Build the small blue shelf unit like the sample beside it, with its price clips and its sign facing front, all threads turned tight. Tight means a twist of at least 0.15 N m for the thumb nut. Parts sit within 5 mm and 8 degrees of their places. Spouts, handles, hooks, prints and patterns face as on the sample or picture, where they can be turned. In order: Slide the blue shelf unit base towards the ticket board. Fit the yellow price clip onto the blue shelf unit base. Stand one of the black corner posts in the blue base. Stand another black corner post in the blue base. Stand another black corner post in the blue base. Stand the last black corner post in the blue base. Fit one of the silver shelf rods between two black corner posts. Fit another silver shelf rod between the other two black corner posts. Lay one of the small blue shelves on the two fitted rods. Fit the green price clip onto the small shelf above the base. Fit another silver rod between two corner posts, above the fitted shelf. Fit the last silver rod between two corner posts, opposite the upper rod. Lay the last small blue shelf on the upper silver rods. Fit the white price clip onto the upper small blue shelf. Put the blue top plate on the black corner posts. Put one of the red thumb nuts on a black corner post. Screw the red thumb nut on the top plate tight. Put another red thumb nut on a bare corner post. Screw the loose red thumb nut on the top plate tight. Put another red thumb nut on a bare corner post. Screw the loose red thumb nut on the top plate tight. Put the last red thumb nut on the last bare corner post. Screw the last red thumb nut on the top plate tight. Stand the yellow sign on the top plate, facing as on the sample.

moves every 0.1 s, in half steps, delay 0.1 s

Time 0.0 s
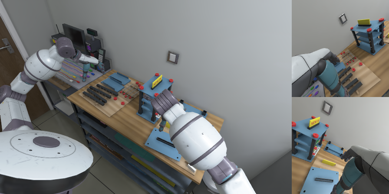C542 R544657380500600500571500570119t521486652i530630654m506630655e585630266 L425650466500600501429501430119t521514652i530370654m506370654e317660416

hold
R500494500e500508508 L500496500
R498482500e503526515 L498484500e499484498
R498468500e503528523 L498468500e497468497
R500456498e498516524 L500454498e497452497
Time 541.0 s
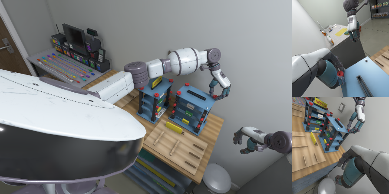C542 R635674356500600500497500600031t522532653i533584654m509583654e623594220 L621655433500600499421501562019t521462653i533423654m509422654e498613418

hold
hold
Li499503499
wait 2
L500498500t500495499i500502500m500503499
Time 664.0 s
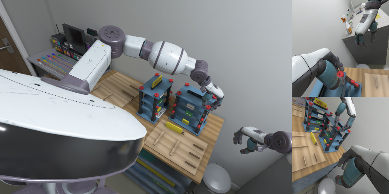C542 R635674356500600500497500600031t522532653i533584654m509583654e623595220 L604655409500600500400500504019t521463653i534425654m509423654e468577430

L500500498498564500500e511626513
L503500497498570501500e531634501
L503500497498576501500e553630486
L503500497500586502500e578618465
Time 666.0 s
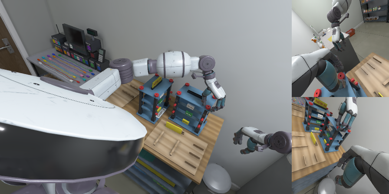C542 R635674356500600500497500600031t522532653i533584654m509583654e623595220 L604654409499600500422499563035t521472653i534417654m509416654e478615429

L498502500500424498500t500497500e450470521
L500500500500426498500
L500500500500428498500e475450508
L500500500502428499500
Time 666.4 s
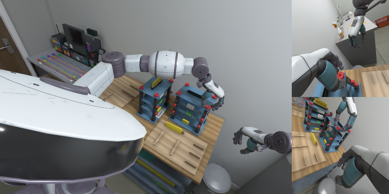C542 R635674356500600500497500600031t522532653i533584654m509583654e623595220 L604654409499600498401499512034t522470653i534415654m509415654e467609433

L500496502502428499500
L498504500502424500500e520476494
L500502500502418500500
L502498500502412500500e552478482
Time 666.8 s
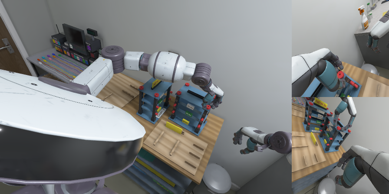C542 R635674356500600500497500600031t522532653i533584654m509583654e623595220 L603654409500600498409499459034t522470653i534415654m509415654e468601433

L502500500504404501500
L502498500504394501500e592482460
L502502500503388503500
L504500501503388503500e609488442
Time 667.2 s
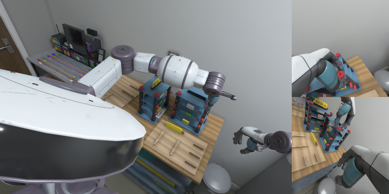C542 R635674356500600500497500600031t522532653i533584654m509583654e623595220 L603654409502600497460498408034t522470653i534415654m509415654e481598428

L502504499503388505500e609456431
L500500500505388505500e603418420
L500496502505386505500e600412411
L500494502503386503500e592424407
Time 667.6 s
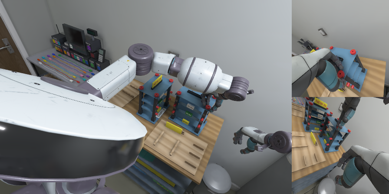C542 R635674356500600500497500600031t522532653i533584654m509583654e623595220 L604655409501600499540498408034t522470653i534415654m509415654e502590415

L500498502501388502500e584442407
L501494502501390502500e574470415
L501494502501420502500e551494442
L500498500500464502500
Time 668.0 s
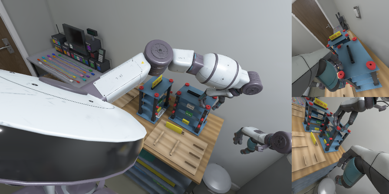C542 R635674356500600500497500600031t522532653i533584654m509583654e623594220 L604655409501600500594499465034t522470653i534415654m509415654e519578397

hold
hold
hold
hold
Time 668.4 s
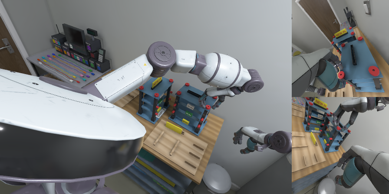C542 R635674356500600500497500600031t522532653i533584654m509583654e623595220 L604655409501600500596499473034t522470653i534415654m509415654e521578394

hold
hold
hold
hold
L500502502t500499500i500502500m500501500
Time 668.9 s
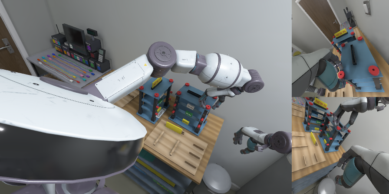C542 R635674356500600500497500600031t522532653i533584654m509583654e623595220 L604655409500600500596500472034t522470653i534415654m509415654e522578394

L501504502t500496500i500504500m500504500
L501504502i500504500
L501504502i500504500m500504500
Lt500497500i500504500m500504500
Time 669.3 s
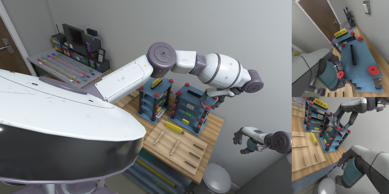C542 R635674356500600500497500600031t522532653i533584654m509583654e623595220 L604655409500600500596500472028t522467653i534418654m509418654e522579394

Lt500497500i500504500m500504500
Lt500497500i500504500m500504500
L500500500500502500500t500501500i500505500m500499500
L502500500500520500500t500497500i500501500m500501500
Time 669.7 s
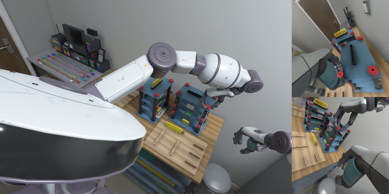C542 R635674356500600500497500600031t522532653i533583654m509583654e623595220 L604656410500600500596500472022t522465653i534422655m509422654e522579394

L502500499500544500500t501488497i499505498m499505498e484470508
L500500498500570500500t501480494i498508497m499510496
L499498498500590500500t501480494i498510497m499511496e452444530
L498498500500600500500t501480494i498509497m500511496
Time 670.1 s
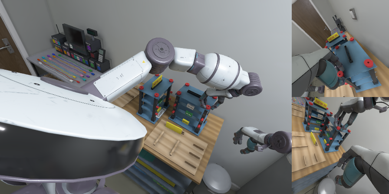C542 R635674356500600500497500600031t522532653i533584654m509583654e623595220 L604656410500600500583500445019t523462653i534424654m509422654e518574396

L498498500498602500500
L498498500498602500500t500480494e419484565
L498498501499602498500i499509497
L498498501499602498500e405486564
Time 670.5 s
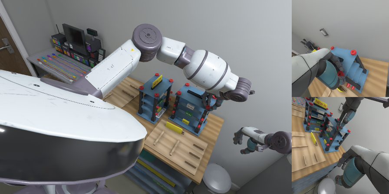C542 R635674356500600501497499600031t522532653i533584654m509583654e623595220 L604656409499600500523500403018t523462653i533425654m509423654e505566406

L498498501497602497500
L498498501496602499500e404506559
L498498501497594497500
L500498502499560498500
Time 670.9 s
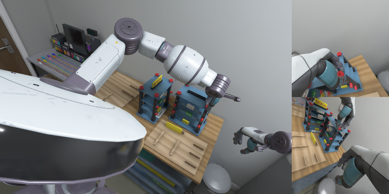C542 R635674356500600500497500600031t522532653i533583654m509583654e623595220 L604655409499600500450499413018t523462653i534425654m509422654e486565418

L500498502499522498500
Lt498481494
hold
hold
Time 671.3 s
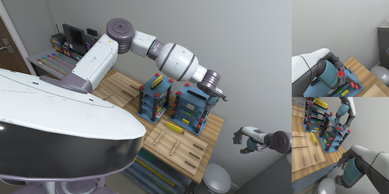C542 R635674356500600500497500600031t522532653i533584654m509583654e623595220 L604655409500600500429500430017t524462653i534425654m509423654e479567422

hold
hold
Lt497480493
hold
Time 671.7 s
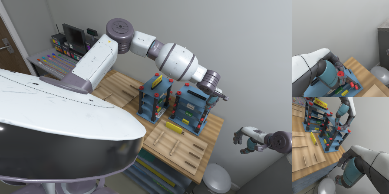C542 R635674356500600500497500600031t522532653i533584654m509583654e623595220 L604655409500600500429500429018t524462653i534425654m509423654e479567423

hold
L501498502498516500500e489496504
L501498502498532500500
L500498502500550500500
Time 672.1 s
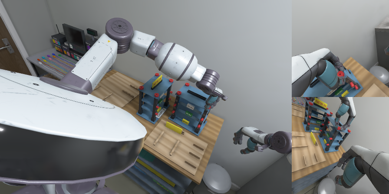C542 R635674356500600500497500600031t522532653i533584654m509583654e623595220 L604655409500600499424499435018t523462653i534425654m509423654e478567423

L500498500500564500500
L500498502498568500500e464526522
L501498502496562499500
L502498500499538498500t496481494
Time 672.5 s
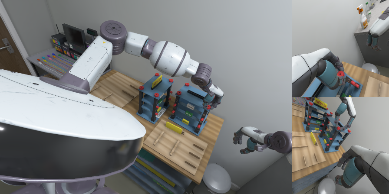C542 R635674356500600500497500600031t522532653i533584654m509583654e623595220 L604655409499600500404499473017t523462653i534425654m509424654e471571427

L502498500499514498500
hold
hold
L502498500500502500500
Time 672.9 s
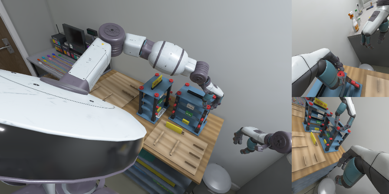C542 R635674356500600500497500600031t522532653i533584654m509583654e623595220 L604655410500600499401500484017t523462653i534425654m509424654e468574429

hold
hold
L502498499500510500500
L502498499500522500500
L502498499500534500500
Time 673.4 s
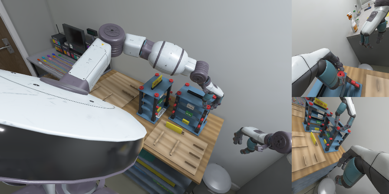C542 R635674356500600500497500600031t522532653i533584654m509583654e623595220 L604655410500600499401500489017t523462653i534425654m509424654e468575429

L502498499498540500500
L502498499498530500500e499526506
Lt495480493m500507496
hold
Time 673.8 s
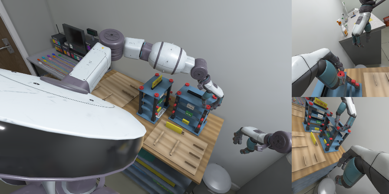C542 R635674357500600500497500600031t522532653i533584654m509583654e623595220 L604655410500600499401500510017t523462653i534425654m509425654e467581431

hold
hold
hold
hold
L503498497500510500500
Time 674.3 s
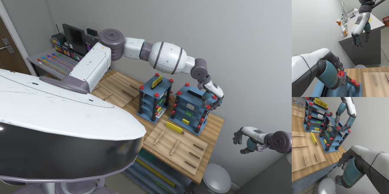C542 R635674356500600500497500600031t522532653i533584654m509583654e623595220 L604655410500600499401500510017t523462653i534425654m509424653e467581431

L503498497500522500500
L503498497500536500500
L503498497498542500500t494480493m500507497
L503498497498530500500
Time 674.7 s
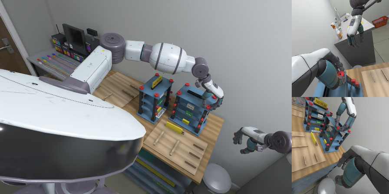C542 R635674356500600500497500600031t522532653i533584654m509583654e623595220 L604655410500600500404500528017t523462653i534425654m509424653e468585431

hold
hold
hold
hold
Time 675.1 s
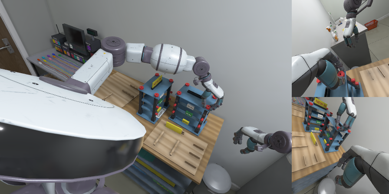C542 R635674356500600500497500600031t522532653i533584654m509583654e623595220 L604655410500600499406500535017t523462653i534424654m509425653e469590432

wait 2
L501498494500512500500
L501498494500522500500e511514498
L503498495500536500500
L501498494500542500500
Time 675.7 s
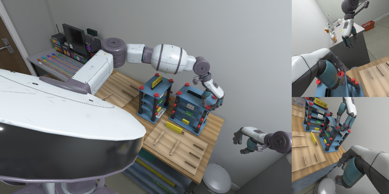C542 R635674356500600500497500600031t522532653i533584654m509583654e623595220 L604655410500600499409500541017t523462653i534424654m509425653e470591432

L502498492498530500500
hold
L502498492500506500500
Lt493480493m500505498
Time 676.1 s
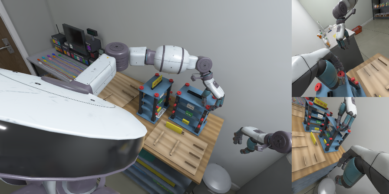C542 R635674357500600500497500600031t522532653i533584654m509583654e623595220 L604655410500600499418501558017t523462653i534424654m508425653e473596431

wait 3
Lt496490497i499505498m500503499
Lt500501500i500501500m500501500
Li500499500m500499500
hold
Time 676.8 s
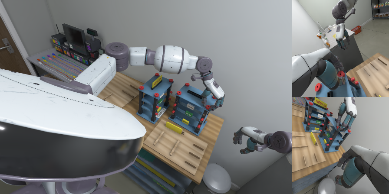C542 R635674356500600500497500600031t522532653i533584654m509583654e623595220 L604655410500600499419501558018t523463653i534424654m508425653e473596431

Lt499499500i500498500m500498500
Lt500499499i500498500
Lt500502499i500494500m500494500
Lt500503499i500494500m501494500
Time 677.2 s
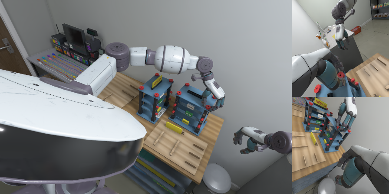C542 R635674356500600500497500600031t522532653i533584654m509583654e623595220 L604655409500600499419501559024t522467653i534422654m508423654e473596431

Lt499504500i500494500m501494501
L500498500
Lt499500501
Lm500499500
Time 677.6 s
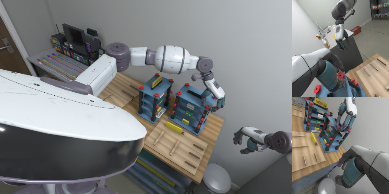C542 R635674356500600500497500600031t522532653i533584654m509583654e623595220 L604655409500600499419501559034t522470653i534416654m509416654e473596431

hold
Lt500499500
hold
R486504505500504502500t500502500i500497500m500497500 L500484500
R459510515501508504500t500503500i500496500m500496500 L500454502e499470498
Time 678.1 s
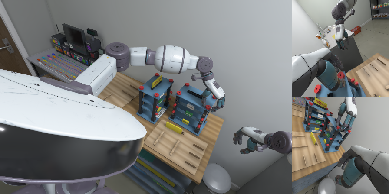C542 R635674356500600500497500600031t522532653i533583654m509583654e623595220 L604655409500600499419501559033t521469653i534415654m509415654e473596431

R434516527503512505500 L487424509500498500500
R418520534502516507500t499503500 L464412520500494500500
R411524538500518508500t500502500i500499500m500499500e505494538 L445412530500492502500e446456512
R410524542502520509500t501512497i499494498m499494498e506496545 L437414538500492500500e438454512
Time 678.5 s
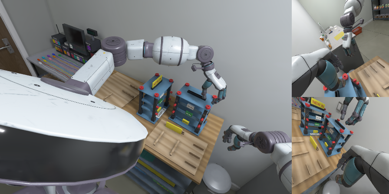C542 R620678362495600502507499600024t522535653i533580654m509579654e624594224 L599639412500600499418500557033t521469653i534415654m509415654e470589431

R413522547502520507500t500500501i500499500m500500501e506504551 L434416542500492500500e434460511
R415526547502520509500t500503500i500498500m500498500e507516557 L432422543500490502500e432468508
R418524552502520509500t499495502i501503501m500503501e505522563 L428426544500490502500e428472508
R421524555504520509500m500502500e504528569 L420436549500488500500e422478506
